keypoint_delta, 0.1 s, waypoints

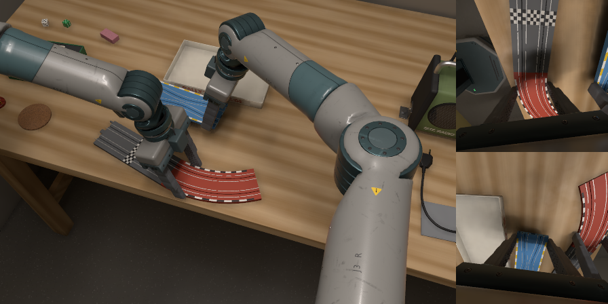R -41 795 613, -23 97 10, -40 0 -92, 75. L -100 831 458, 24 97 -9, 38 -1 93, 75. Camera 847, -1 85 53, 100 1 0

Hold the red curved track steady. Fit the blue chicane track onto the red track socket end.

R564500478481500485509499502 L500500501496500485504500510
